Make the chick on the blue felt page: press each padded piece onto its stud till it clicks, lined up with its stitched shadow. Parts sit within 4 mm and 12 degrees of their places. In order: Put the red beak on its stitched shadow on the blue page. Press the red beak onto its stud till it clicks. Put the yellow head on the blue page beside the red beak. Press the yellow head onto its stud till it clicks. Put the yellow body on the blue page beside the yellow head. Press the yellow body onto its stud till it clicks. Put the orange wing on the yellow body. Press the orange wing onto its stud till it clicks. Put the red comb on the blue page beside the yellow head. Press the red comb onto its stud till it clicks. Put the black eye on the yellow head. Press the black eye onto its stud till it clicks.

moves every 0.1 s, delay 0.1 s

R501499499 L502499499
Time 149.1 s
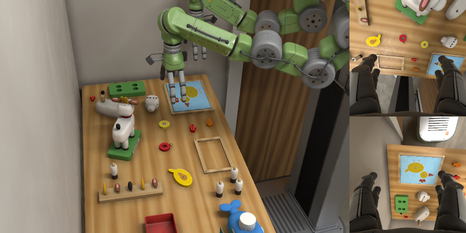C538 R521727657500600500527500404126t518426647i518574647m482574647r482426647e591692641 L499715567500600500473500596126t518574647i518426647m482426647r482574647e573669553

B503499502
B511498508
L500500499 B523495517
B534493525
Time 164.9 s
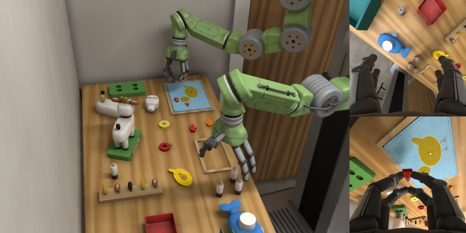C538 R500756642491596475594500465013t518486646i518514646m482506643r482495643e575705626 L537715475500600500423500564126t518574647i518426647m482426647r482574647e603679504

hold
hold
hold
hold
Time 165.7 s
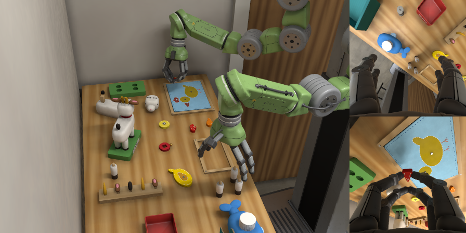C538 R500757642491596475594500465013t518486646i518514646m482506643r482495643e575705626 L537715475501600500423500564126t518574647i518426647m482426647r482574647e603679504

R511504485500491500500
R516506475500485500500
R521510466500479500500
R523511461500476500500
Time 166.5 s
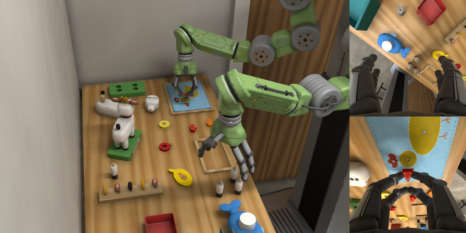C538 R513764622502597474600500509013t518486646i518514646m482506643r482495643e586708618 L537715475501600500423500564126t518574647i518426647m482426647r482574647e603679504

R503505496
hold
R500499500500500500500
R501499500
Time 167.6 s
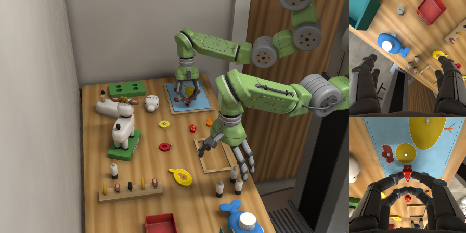C538 R514766619504596474599500514013t518486646i518514646m482506643r482495643e587708617 L537715475501600500423500564126t518574647i518426647m482426647r482574647e603679504

hold
hold
R501504499500499500500
R502508499500498500500
R502508499
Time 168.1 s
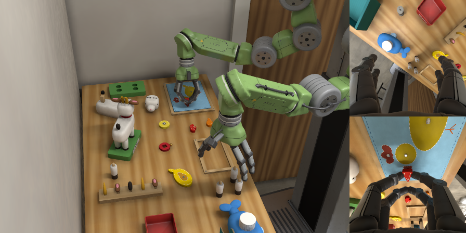C538 R514767619504596474599500515013t518486646i518514646m482506643r482495643e587709617 L537715475500600500423500564126t518574647i518426647m482426647r482574647e603679504

R501506500t500510496i500487495m500493497r500507497
R501504500t500503499i500495499m500497499r500502499
R501503500t500499500i500501500m500501500r500499500
Rt500499500m500501500r500499500
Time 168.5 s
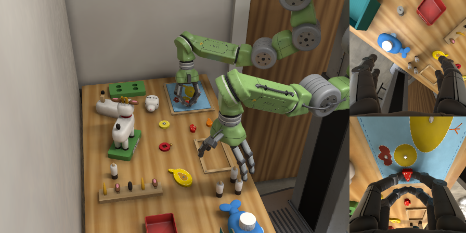C538 R514770619504596474599500516014t518485646i518515646m482506643r482494643e587710617 L537715475501600500423500564126t518574647i518426647m482426647r482574647e603679504

Rt500498500i500501500m500502500r500498500
Rt500498500i500502500m500502500r500498500
Rt500497500i500503500m500502500r500498500
R501499500t500497500m500502500r500498500
R501492500i500503500
R501485500t500501501i500499501m500504504r500496504
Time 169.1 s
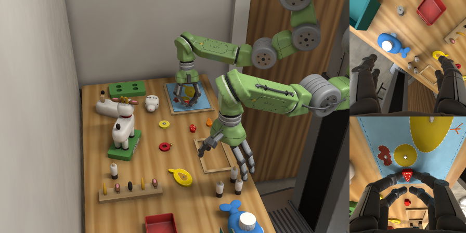C538 R514770619504596474599500516021t518481646i518518646m482510643r482491643e587710617 L537715475501600500423500564126t518574647i518426647m482426647r482574647e603679504

R501487501t500503501i500497501m500502504r500498504
R501493502t500504500m500500502r500500502
Rt500505500i500495500m500496500r500504500
Rt500505500i500494500m500495500r500505500
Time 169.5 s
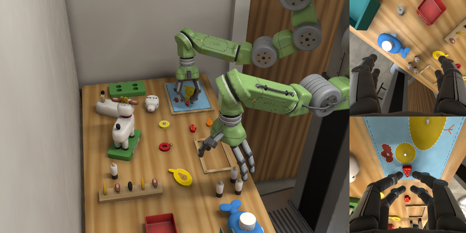C538 R515766619504596474599500516017t518483647i518517647m482512647r482488647e587708617 L537715475500600500423500564126t518574647i518426647m482426647r482574647e603679504

Rt500505500i500494500m500495500r500505500
Rt500505500i500494500m500495500r500505500
Rt500505500i500494500m500496500r500504500
Rt500505500i500494500
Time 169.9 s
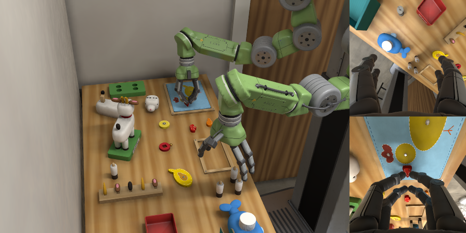C538 R514766620504596474599500516005t518490647i518510647m482507647r482493647e587708618 L537715475501600500423500564126t518574647i518426647m482426647r482574647e603679504

R501501500t500503500i500498499m500498499r500502499
R501503500t500513494i500481490m500479489r500521489
R501505500t500525484i500464475m500463474r500537474
R501507500t500528481i500461470m500459469r500541469
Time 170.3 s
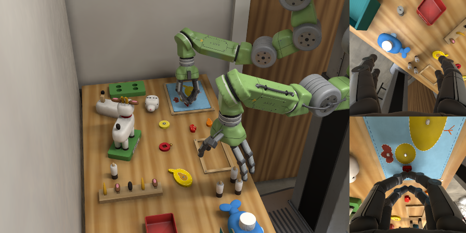C538 R514766620504596474599500516000t518494646i518506646m482506647r482494647e587708618 L537715475500600500423500564126t518574647i518426647m482426647r482574647e603679504

R502509500i500461470m500459468r500541468
R503512500t500530478i500457465m500455462r500544462
R503514500
R503516500
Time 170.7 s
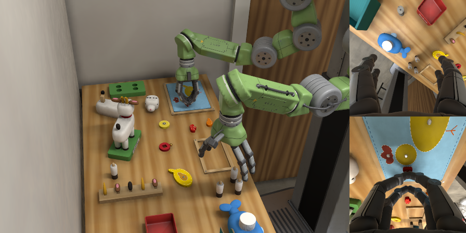C538 R514767620503597474599501516000t518496645i518505645m482505646r482496646e587709617 L538715474500600500423500564126t518574647i518426647m482426647r482574647e603679504

R503516500
R503516500
hold
hold
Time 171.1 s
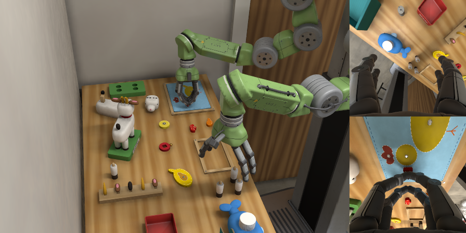C538 R514768620502597476599502516000t518496644i518505644m482505646r482496646e587709617 L538715474500600500423500564126t518574647i518426647m482426647r482574647e603679504

R503508500t501525483i500462472m500460468r500540468
R503501500t501506494i500484490m500482487r500518487
R502493500t501484501i500514501m500513499r500487499
R500486498499500499500t500476502i500525502m500525500r500475500
R492481487503500501500i500525503
